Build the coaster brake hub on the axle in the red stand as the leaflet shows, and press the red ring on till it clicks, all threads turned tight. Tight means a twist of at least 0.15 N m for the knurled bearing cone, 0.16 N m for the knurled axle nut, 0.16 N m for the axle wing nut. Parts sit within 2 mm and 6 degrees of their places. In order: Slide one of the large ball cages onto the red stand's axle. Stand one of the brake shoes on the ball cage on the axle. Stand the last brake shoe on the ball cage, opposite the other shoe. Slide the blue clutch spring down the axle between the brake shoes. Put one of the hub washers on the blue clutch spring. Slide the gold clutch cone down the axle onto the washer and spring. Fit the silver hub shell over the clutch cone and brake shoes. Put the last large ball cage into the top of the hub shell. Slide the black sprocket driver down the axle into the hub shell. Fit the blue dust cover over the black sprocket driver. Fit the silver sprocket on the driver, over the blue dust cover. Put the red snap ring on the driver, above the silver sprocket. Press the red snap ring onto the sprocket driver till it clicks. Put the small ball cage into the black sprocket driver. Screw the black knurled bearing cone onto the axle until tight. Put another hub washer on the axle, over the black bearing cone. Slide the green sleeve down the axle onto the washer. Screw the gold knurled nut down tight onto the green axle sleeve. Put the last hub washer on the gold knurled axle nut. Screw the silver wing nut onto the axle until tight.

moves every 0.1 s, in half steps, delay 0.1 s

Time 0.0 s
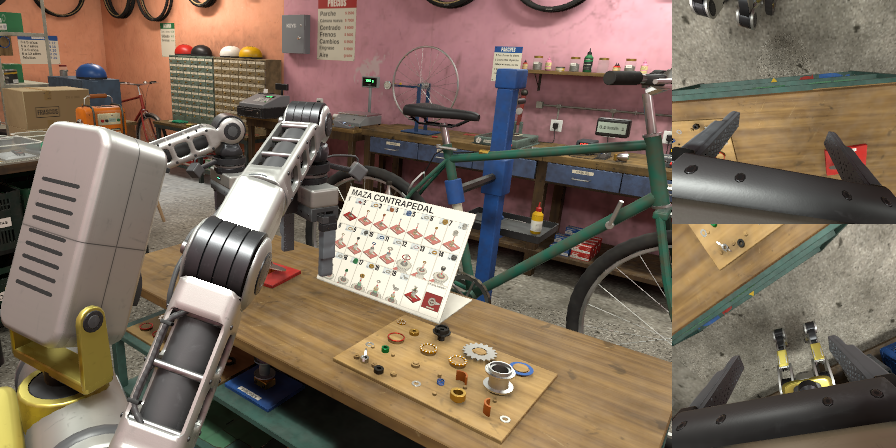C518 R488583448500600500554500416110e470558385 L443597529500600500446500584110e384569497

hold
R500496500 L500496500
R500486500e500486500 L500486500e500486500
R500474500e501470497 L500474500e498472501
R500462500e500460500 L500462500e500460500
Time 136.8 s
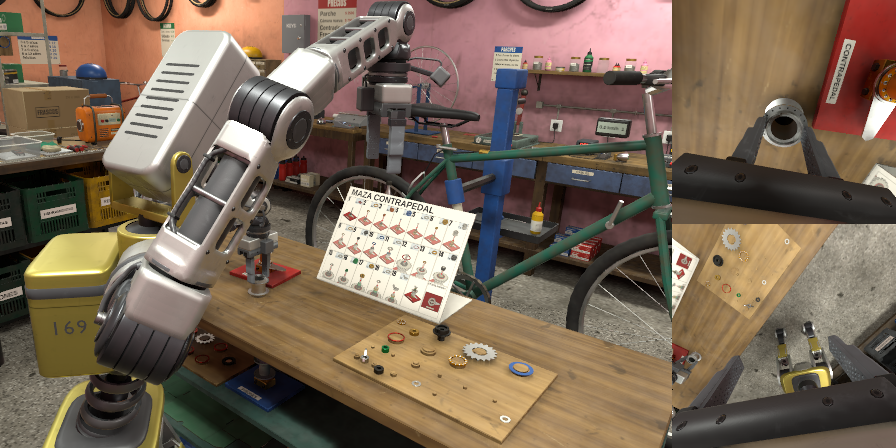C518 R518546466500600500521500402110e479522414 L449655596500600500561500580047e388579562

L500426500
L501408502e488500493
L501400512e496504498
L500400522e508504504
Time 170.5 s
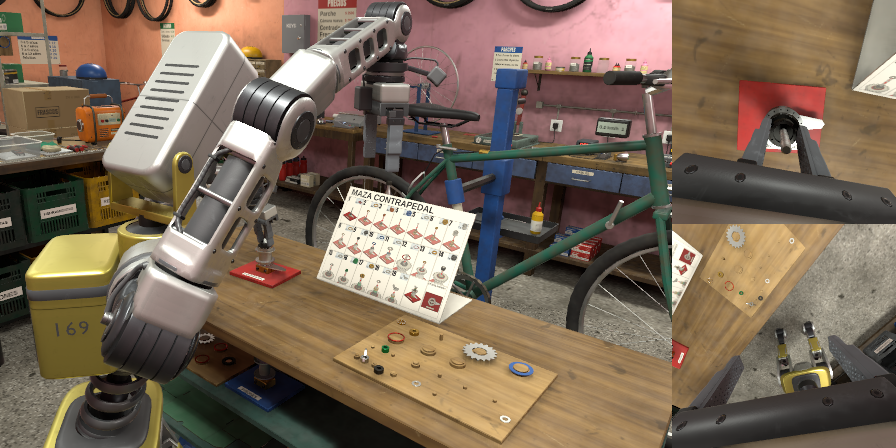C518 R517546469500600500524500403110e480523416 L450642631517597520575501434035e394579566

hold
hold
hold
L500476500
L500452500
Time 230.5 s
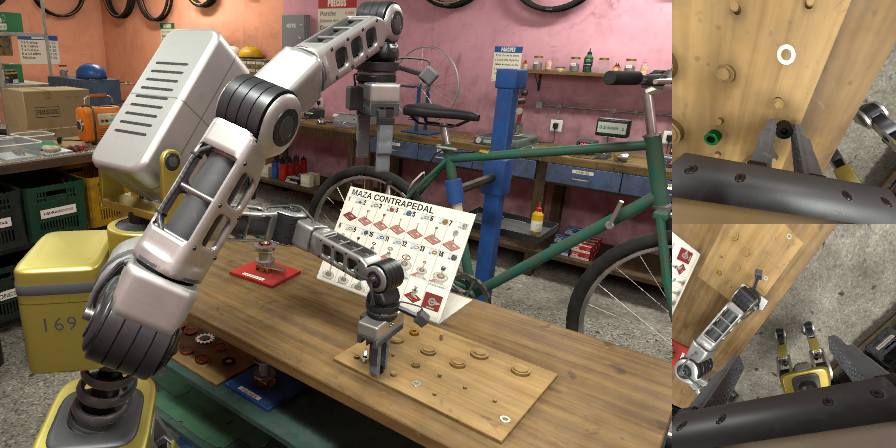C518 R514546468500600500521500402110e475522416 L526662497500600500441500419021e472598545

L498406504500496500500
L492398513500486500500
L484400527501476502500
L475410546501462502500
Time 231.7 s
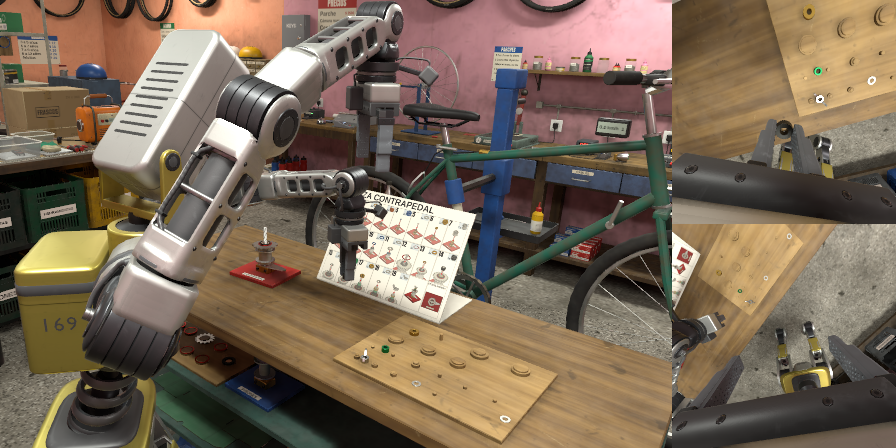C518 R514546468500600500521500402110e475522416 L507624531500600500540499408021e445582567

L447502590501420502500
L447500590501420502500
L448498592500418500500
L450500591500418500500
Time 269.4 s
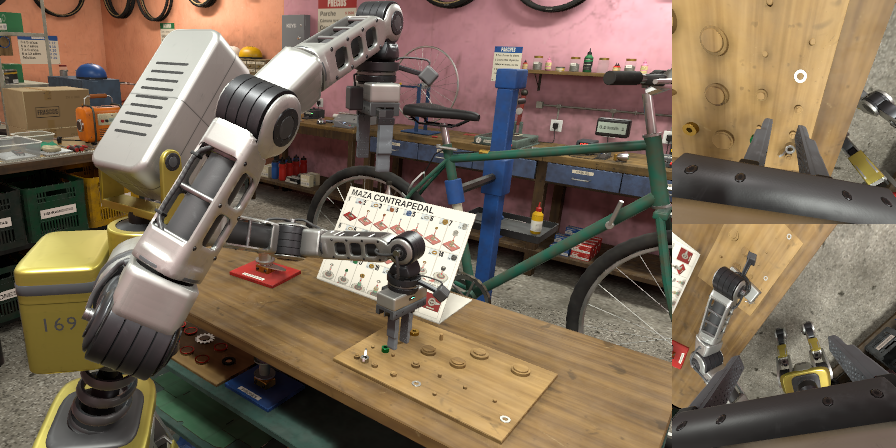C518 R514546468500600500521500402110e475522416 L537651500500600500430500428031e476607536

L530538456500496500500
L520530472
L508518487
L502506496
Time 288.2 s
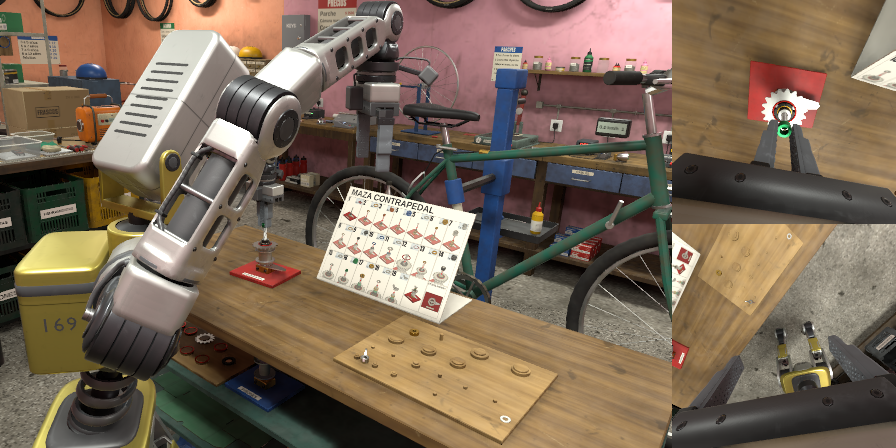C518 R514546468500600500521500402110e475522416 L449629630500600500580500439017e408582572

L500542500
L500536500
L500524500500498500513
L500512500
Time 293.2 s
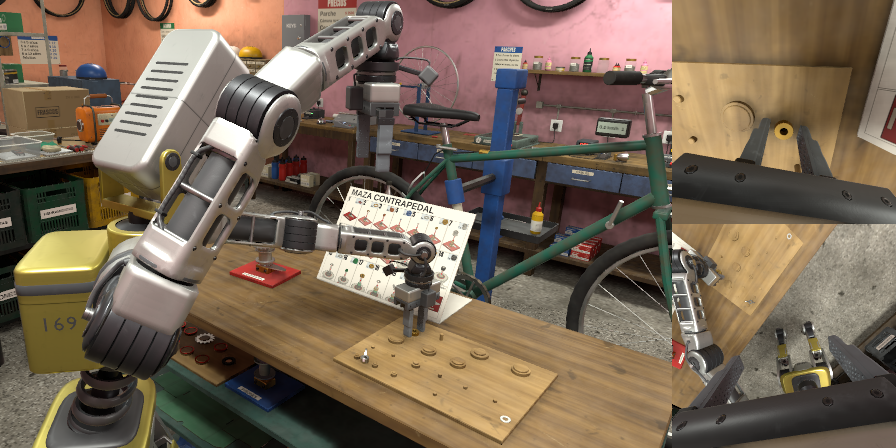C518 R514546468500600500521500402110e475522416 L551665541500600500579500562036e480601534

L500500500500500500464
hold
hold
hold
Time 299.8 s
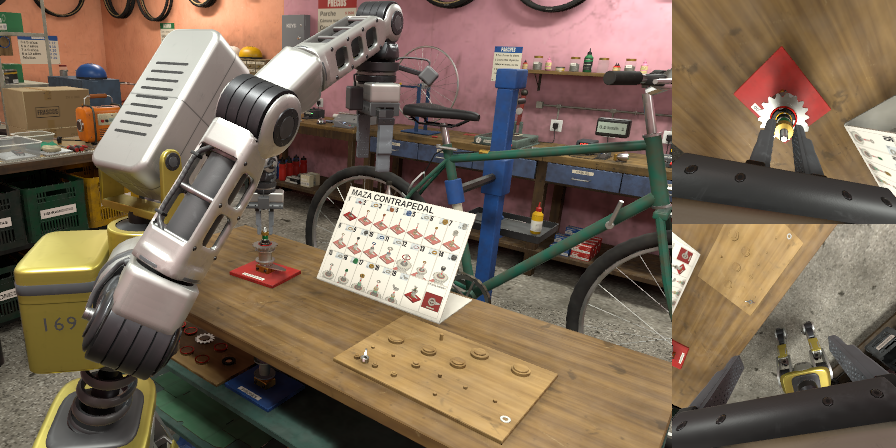C518 R514546468500600500521500402110e475522416 L449634630501600500599500485023e407582571

L499502498498606501500
L498502497501606502500
L498502497501606502500
L499502498498606501500
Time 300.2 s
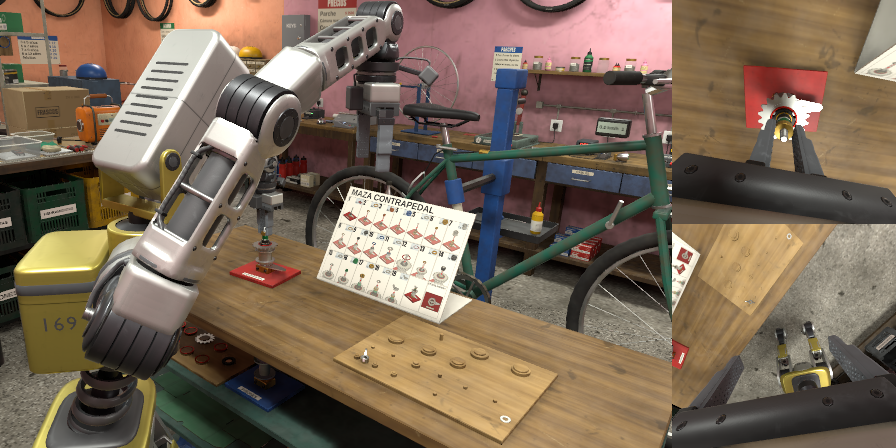C518 R514546468500600500521500402110e475522416 L449634630501600501567500426023e407582571

L499502498499604503500
L499502498501604502500
L499502498500604500500
L499502498500604500500
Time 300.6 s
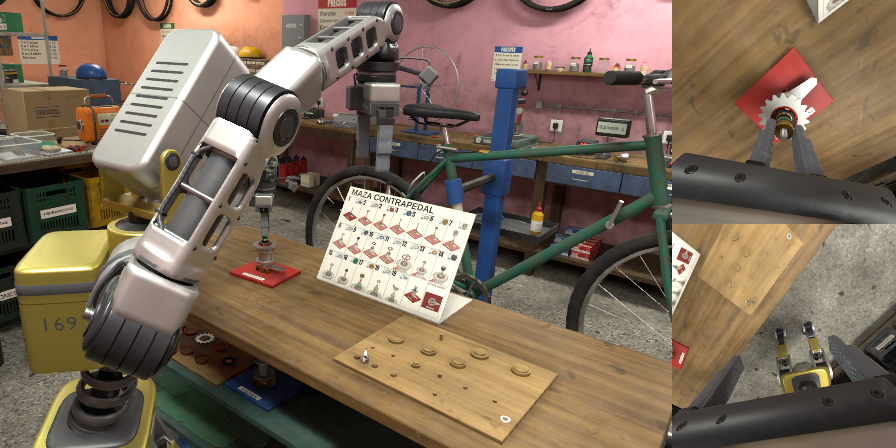C518 R514546468500600500521500402110e475522416 L449634630500600500495500400023e407582571

L499502498500604500500
L499502498500604500500
L499502498501604502500
L499502498501604502500
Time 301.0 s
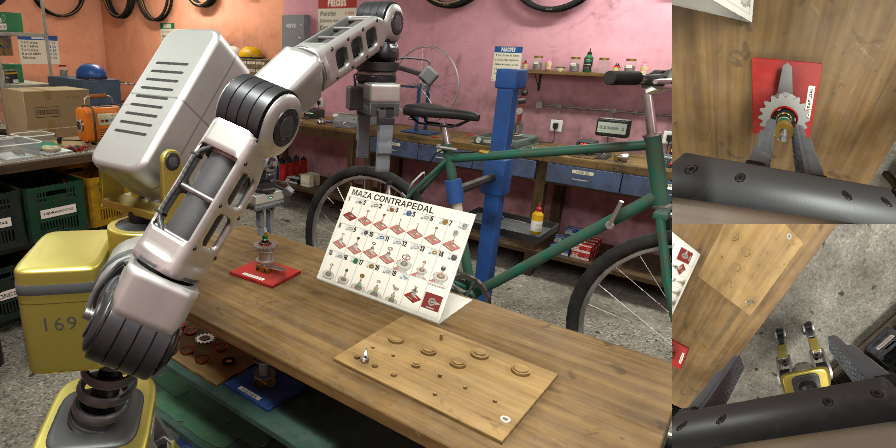C518 R514546468500600500521500402110e475522416 L449634630501600500426500432023e407582571

L499502498500606500500
L499502498498602501500
L499502498498588501500
L500502500500570500500
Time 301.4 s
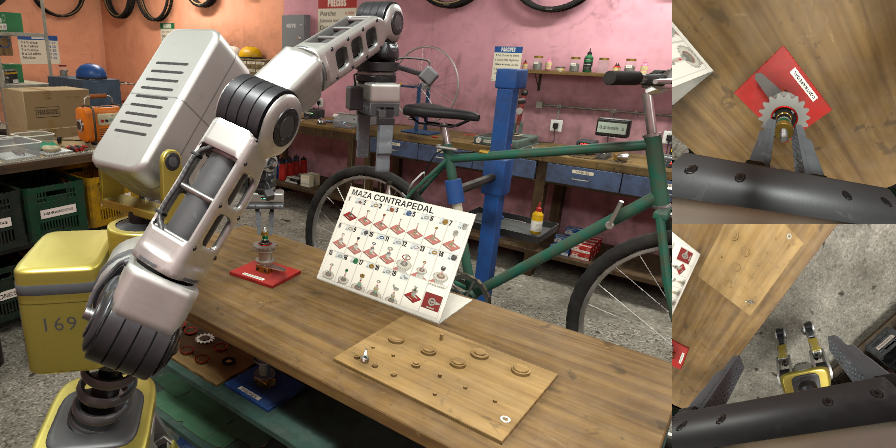C518 R514546468500600500521500402110e475522416 L449634630500600500400500503023e406582571

L500502500500550500500
L500502500500530500500
L500502500500514500500
hold
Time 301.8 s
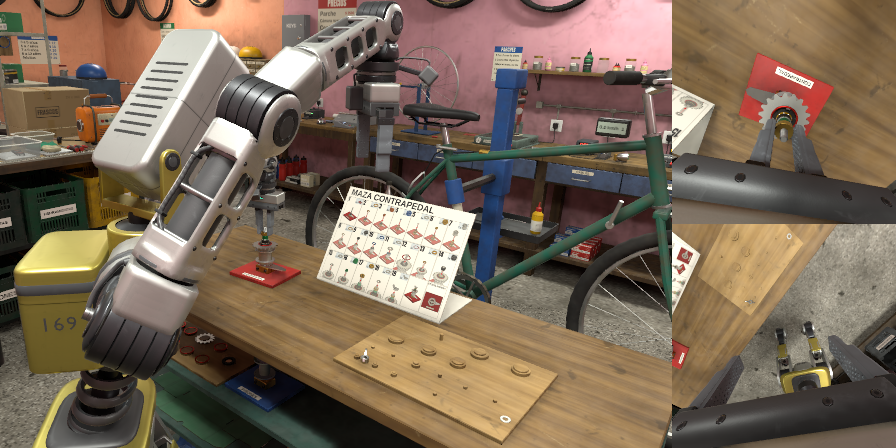C518 R514546468500600500521500402110e475522416 L449634630501600500410500543023e407582571

hold
L500502500500500500510
L500502500500500500509
hold
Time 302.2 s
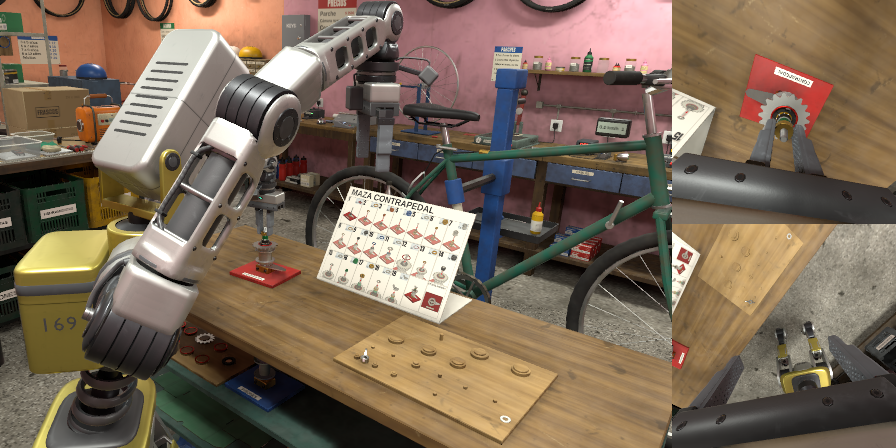C518 R514546468500600500521500402110e475522416 L449634630500600500410500544031e407582571

hold
L500498500500492500500
L500498500500454500500
L500500500500416500500
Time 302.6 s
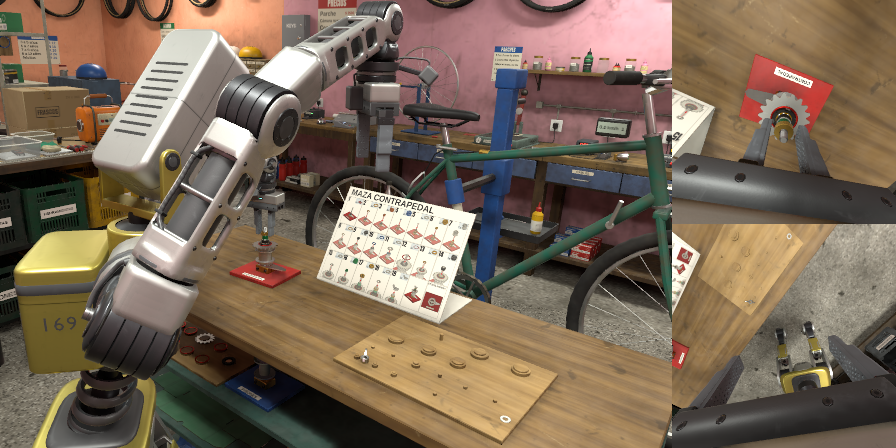C518 R514546468500600500521500402110e475522416 L449634630500600500409500542032e406582571

L500500500500398500500
L500500500500394500500
L500500500500394500500
L500500500500394500500
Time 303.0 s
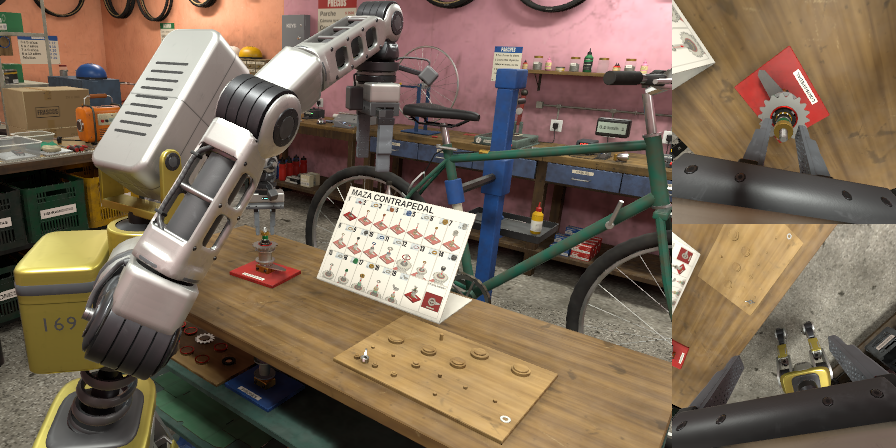C518 R514546468500600500521500402110e475522416 L449634630500600500404500473032e406582571

L500500500500394500500
L500500500500394500500
L500500500500394500500
L500500500500394500500
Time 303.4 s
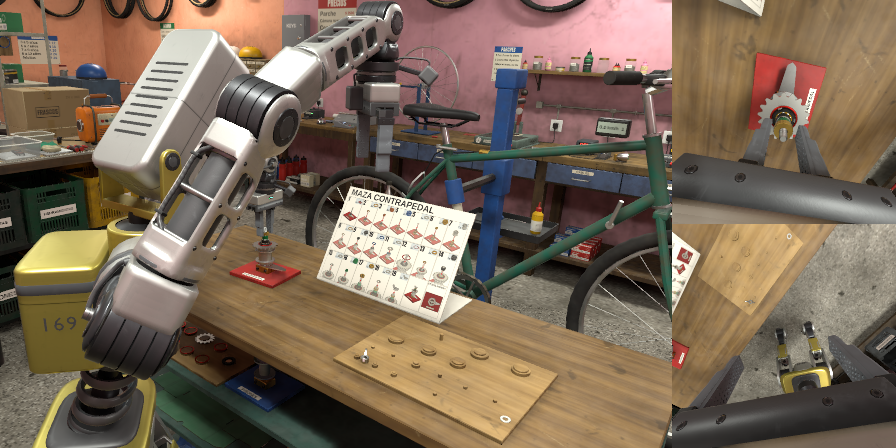C518 R514546468500600500521500402110e475522416 L449634630500600500452500413032e407582571

L500500500500394500500
L500500500500394500500
L500500500500394500500
L500500500500394500500
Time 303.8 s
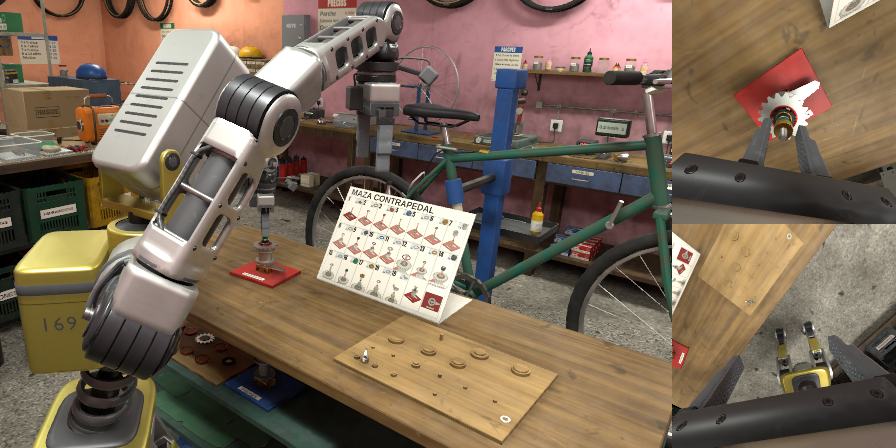C518 R514546468500600500521500402110e475522416 L449634630500600500529500404032e407582571

L500500500500394500500
L500500500502394499500
L500500500502394499500
L500500500500394500500
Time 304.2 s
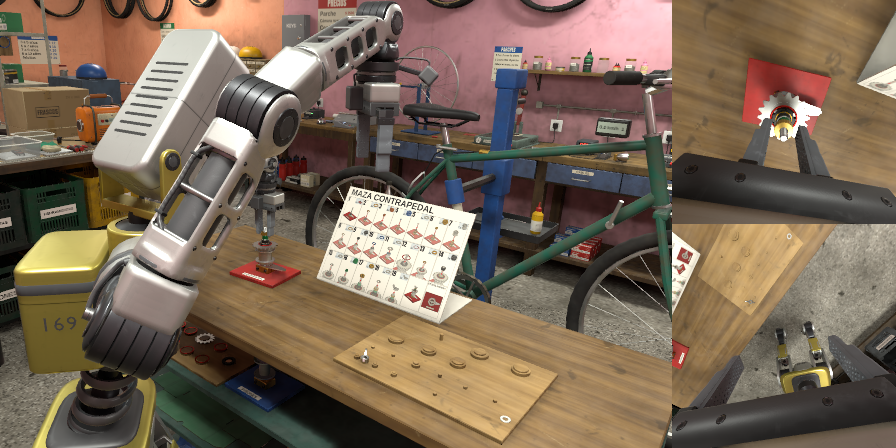C518 R514546468500600500521500402110e475522416 L449634630500600500593500462032e406582571

L502500499500396500500
L500502500500396500500
L500500500500394500500
L500500500499394498500
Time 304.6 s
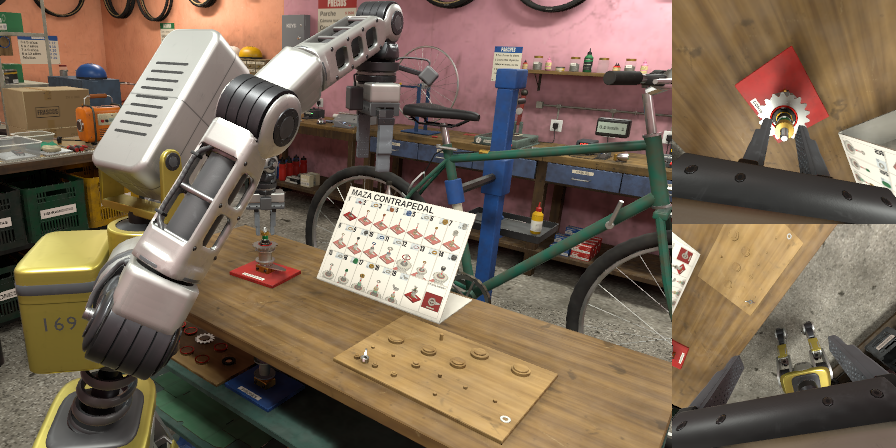C518 R514546468500600500521500402110e475522416 L449634630500600501595500530032e406582571

L500500500500394500500
L500500500500394500500
L502500499500394500500
L500500500500396500500
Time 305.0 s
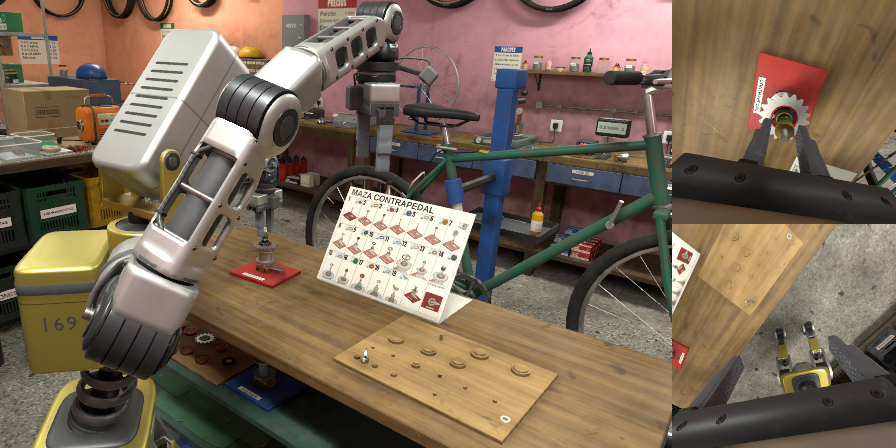C518 R514546468500600500521500402110e475522416 L449634630500600500546500589032e407582571

L500500500500410500500
L500500500500430500500
L500500500499452498500
L500500500499470498500
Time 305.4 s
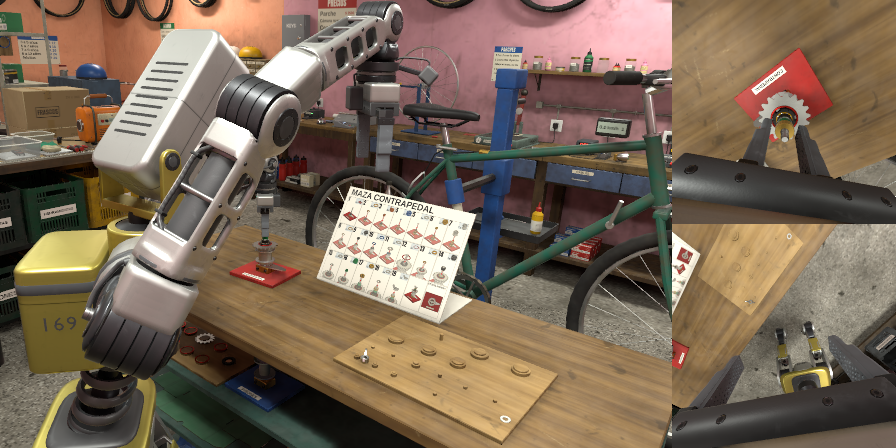C518 R514546468500600500521500402110e475522416 L449634630500600500481500598032e407582571

L498500501500486500500
hold
hold
L500500500500500500468
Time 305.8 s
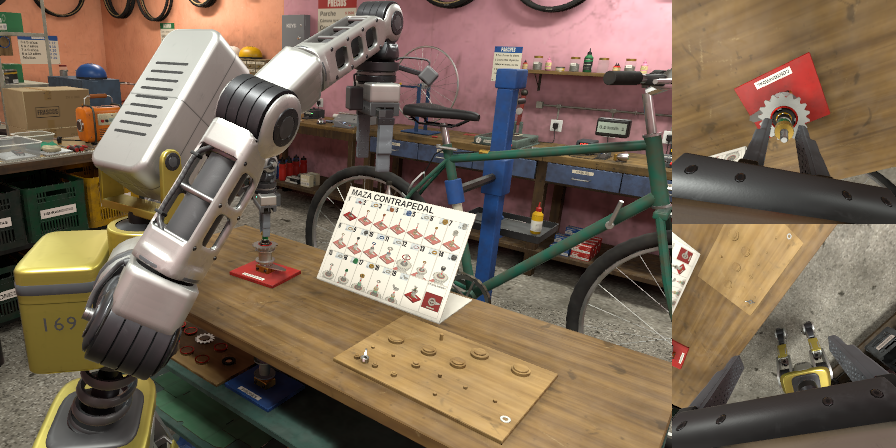C518 R514546468500600500521500402110e475522416 L449634630500600500467500594032e407582571

hold
hold
hold
L502500499500508500500
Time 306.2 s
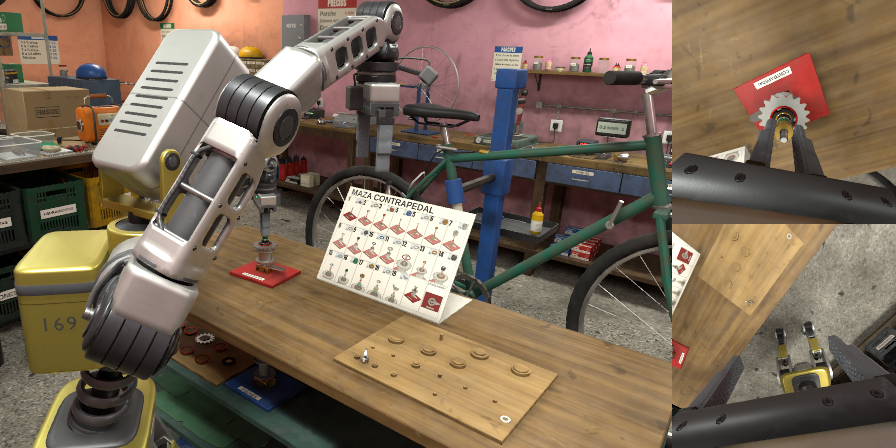C518 R514546468500600500521500402110e475522416 L449634630500600500467500594023e407582571

L502500499500544500500
L502500499500584500500
L502500499500602500500
L501500497500606500500
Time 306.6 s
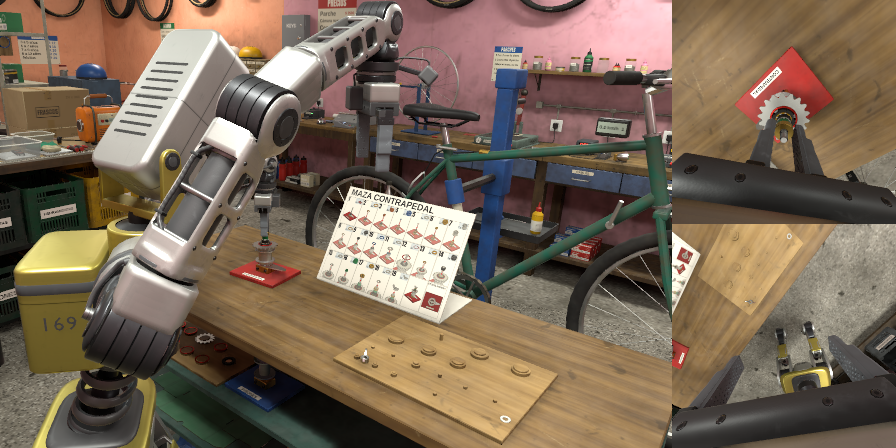C518 R514546468500600500521500402110e475522416 L449634630500600500508500600023e407582571

L501500497500606500500
L501500497500606500500
L501500497500606500500
L501500497500608500500
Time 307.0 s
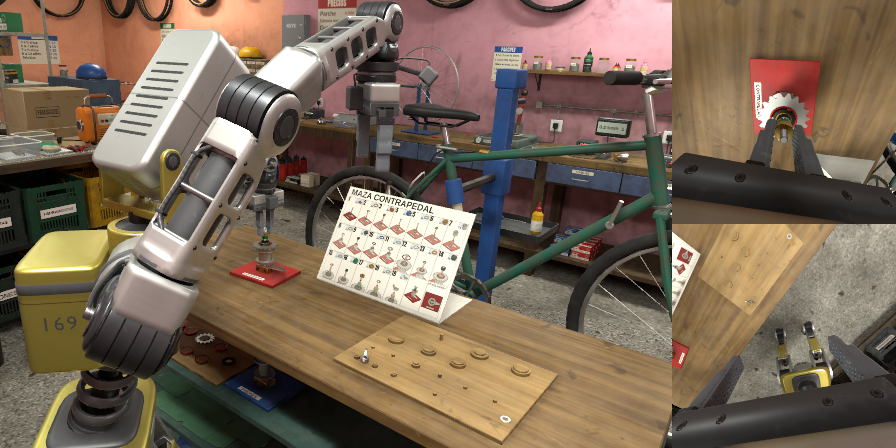C518 R514546469500600500521500402110e475522416 L449635630500600500583500556023e407582571

L501500497500608500500
L501500497500606500500
L501500497500606500500
L501500497500606500500
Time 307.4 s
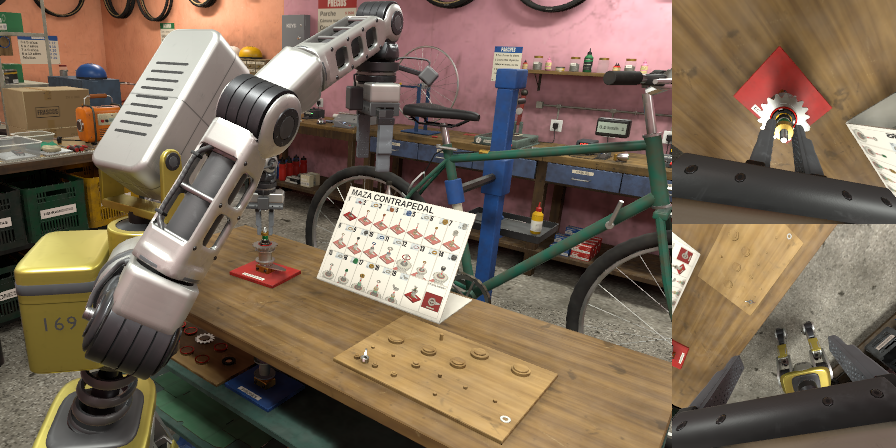C518 R514546468500600500521500402110e475522416 L449635630500600500600500490023e407582571

L499500496500606500500
L498500497500606500500
L498500497498608501500
L498500497499608503500
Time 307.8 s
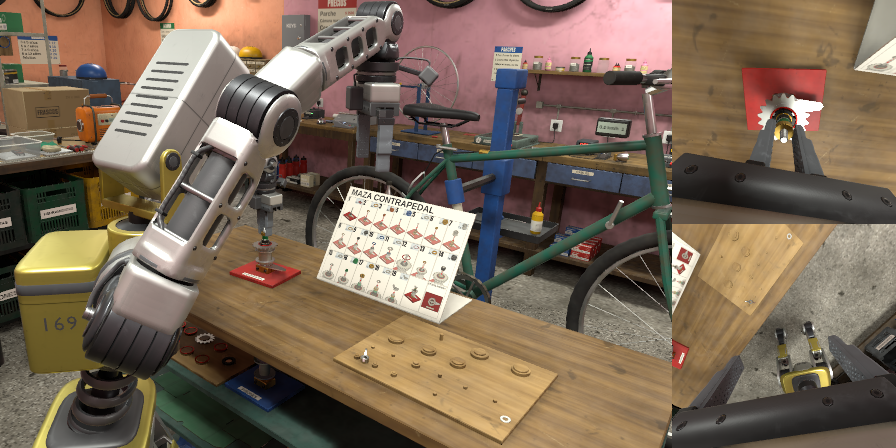C518 R514546468500600500521500402110e475522416 L449635630501600500555500416023e407582571

L498500497501606502500
L499500498500606500500
L499500498500606500500
L499500498501606502500
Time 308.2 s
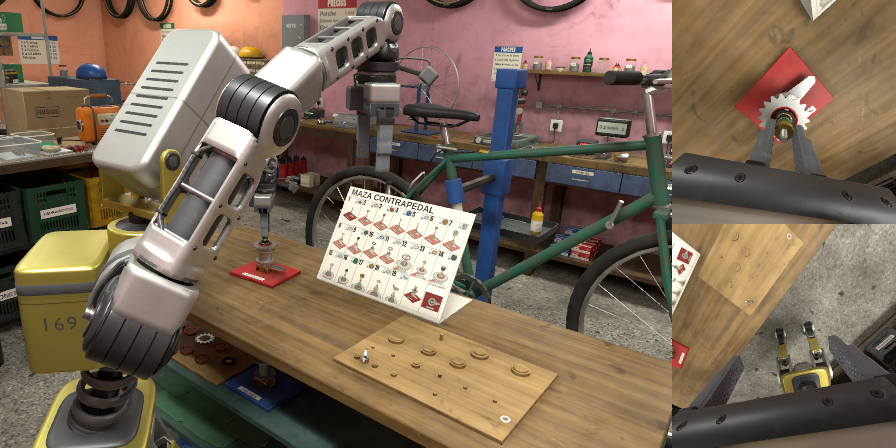C518 R514546468500600500521500402110e475522416 L449635630501600500478500402023e407582571

L499500498501606502500
L499500498500606500500
L499500498500606500500
L499500498500606500500
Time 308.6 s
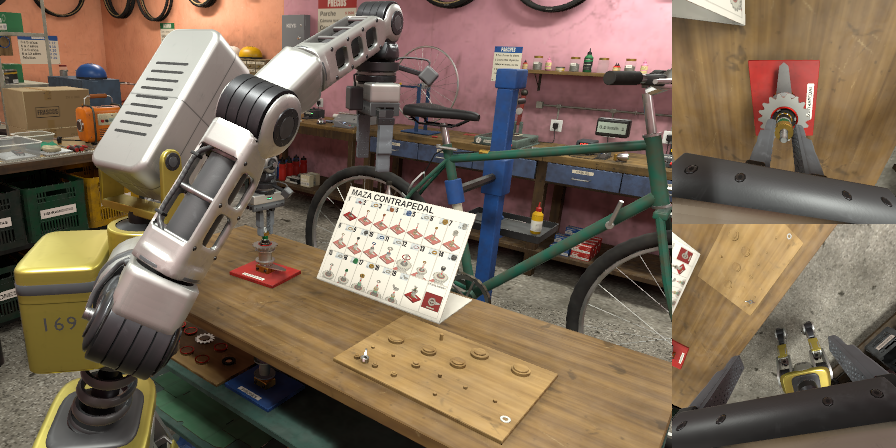C518 R514546468500600500521500402110e475522416 L449635630500600500421500439023e407582571

L499500498500606500500
L500500500500604500500
L500500500500590500500
L500500500500570500500
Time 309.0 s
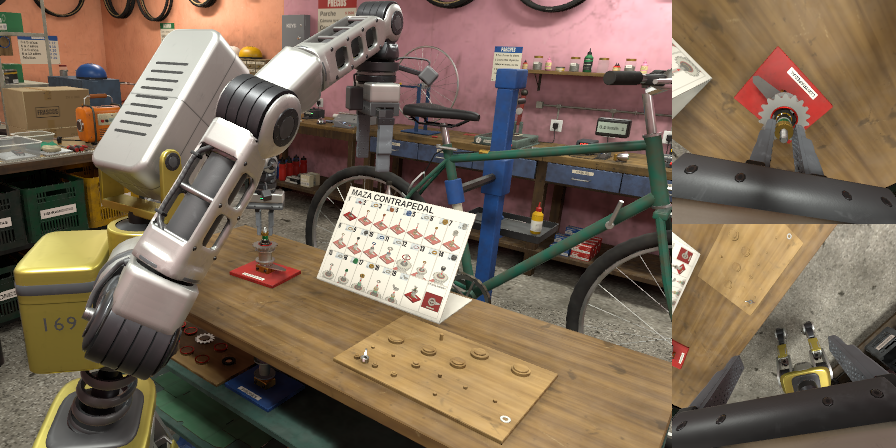C518 R514546468500600500521500402110e475522416 L449635630500600500401500512023e407582571

L500500500500548500500
L500500500500530500500
L500500500500516500500
hold
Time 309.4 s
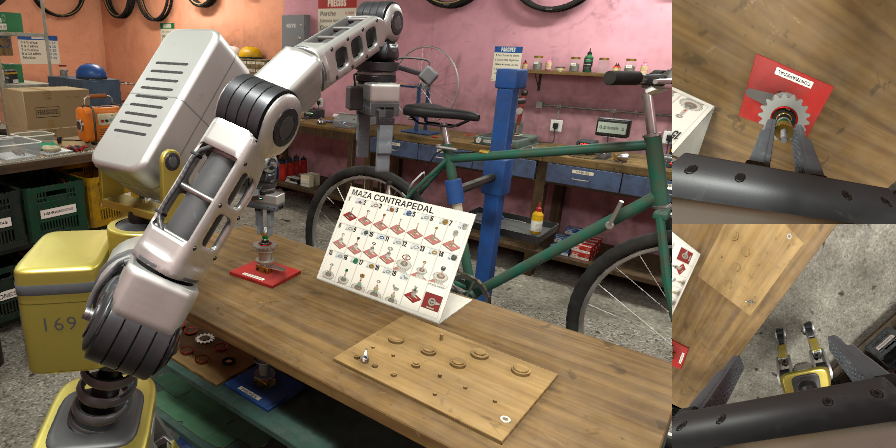C518 R514546468500600500521500402110e475522416 L449635630500600500410500543023e407582571

hold
L500500500500498500510
L500500500500498500509
hold
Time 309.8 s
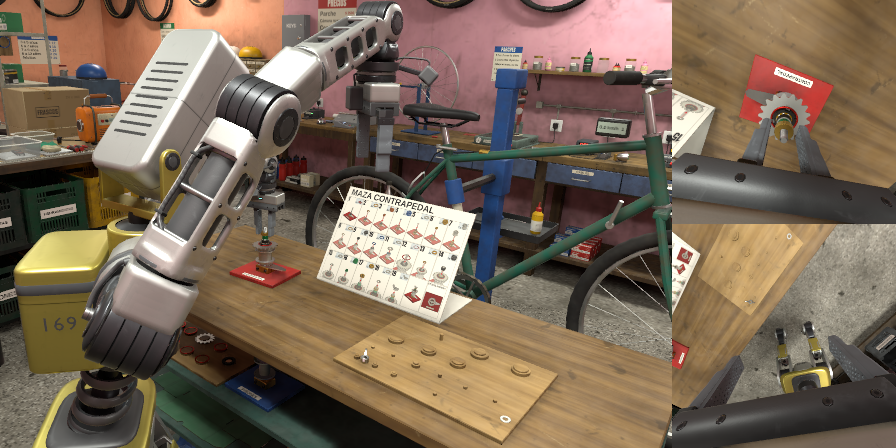C518 R514546468500600500521500402110e475522416 L449635630500600500410500543032e407582571

hold
L500500500500494500500
L500500500500456500500
L500500500500416500500
L500500500500398500500
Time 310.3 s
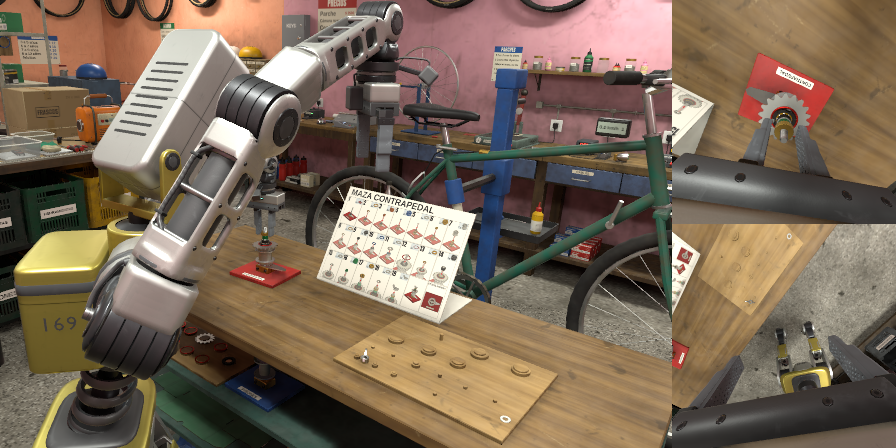C518 R514546468500600500521500402110e475522416 L449635630500600500405500531032e407582571

L500500500500394500500
L500500500500394500500
L500500500500394500500
L500500500500394500500
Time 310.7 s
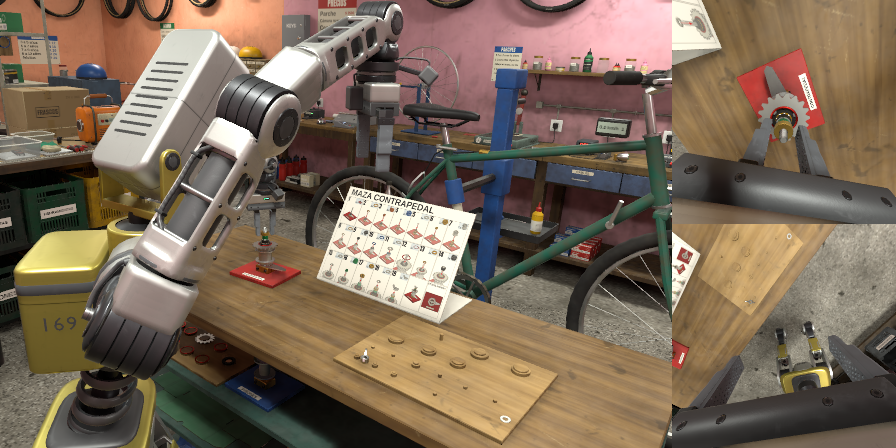C518 R514546468500600500521500402110e475522416 L449635630500600500411500455032e407582571

L500500500500394500500
L500500500500394500500
L500500500500394500500
L500500500500394500500
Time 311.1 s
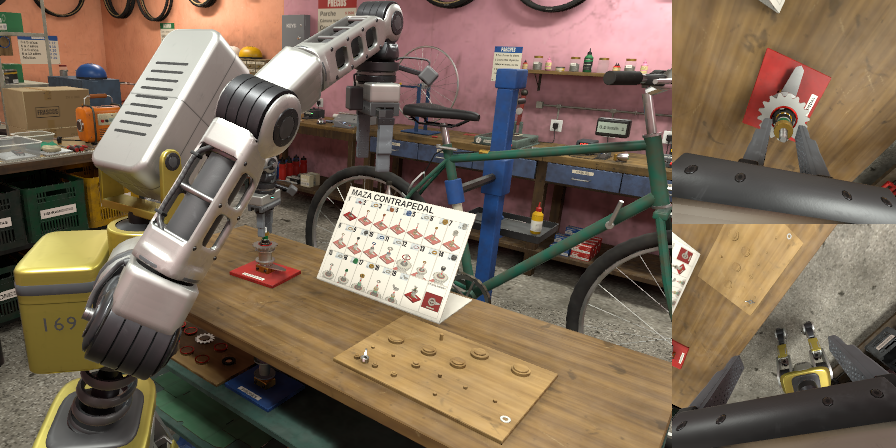C518 R514546468500600500521500402110e475522416 L449635630500600500470500405032e407582571

L500500500500394500500
L500500500500394500500
L500500500500394500500
L500500500500394500500
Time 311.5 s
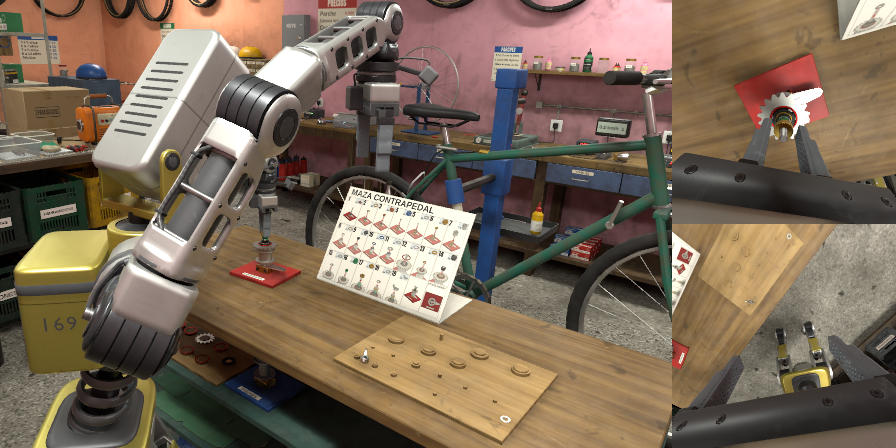C518 R514546468500600500521500402110e475522416 L449635630500600500547500412032e407582571

L500500500500394500500
L500500500500396500500
L500500500500396500500
L500500500500394500500
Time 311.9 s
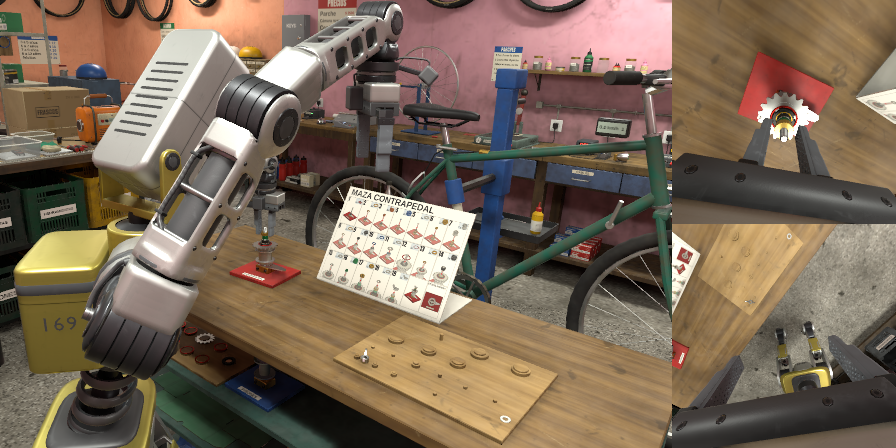C518 R514546468500600500521500402110e475522416 L449635630500600500596500471032e407583571

L500500500500394500500
L500500500500394500500
L500500500500394500500
L500500500500394500500
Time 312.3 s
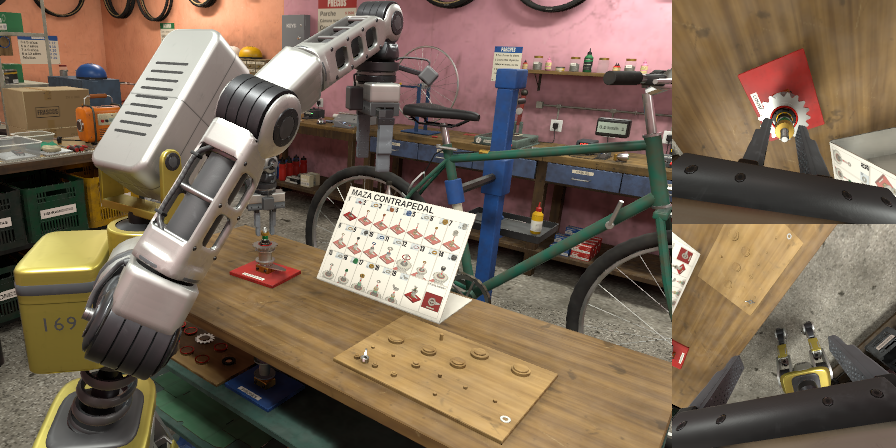C518 R514546468500600500521500402110e475522416 L449635630500600500588500548032e407583571

L500500500500394500500
L500500500500394500500
L500500500500396500500
L500500500500410500500
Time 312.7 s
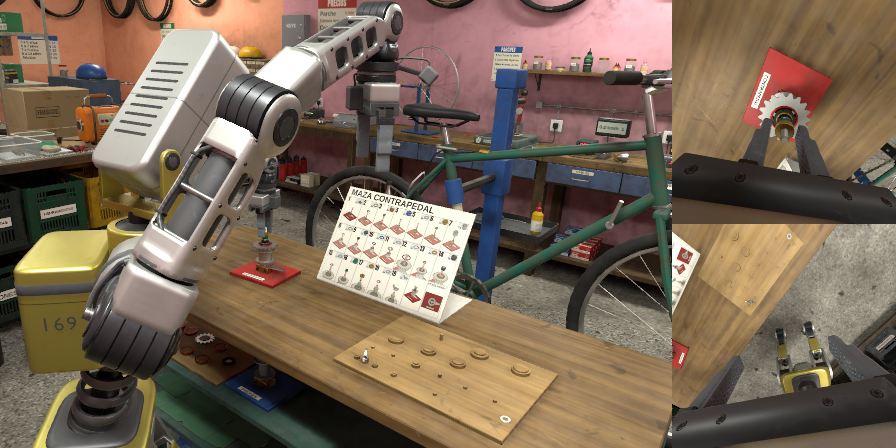C518 R514546468500600500521500402110e475522416 L449635630500600500517500598032e407582571

L500500500500430500500
L500500500500452500500
L500500500500470500500
L500500500500486500500
